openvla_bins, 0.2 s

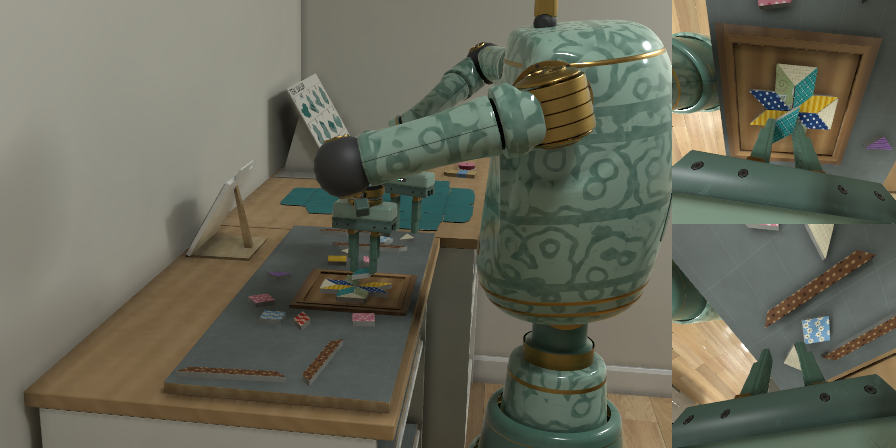R 150 4 1972, -2 97 26, -87 -14 47, 35. L 52 78 1688, -1 97 26, -95 -10 31, 25. Base. Camera 594, 1 -96 -27

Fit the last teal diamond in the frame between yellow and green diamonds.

133 130 145 129 115 124 80 133 130 142 127 107 123 47 128 128 128
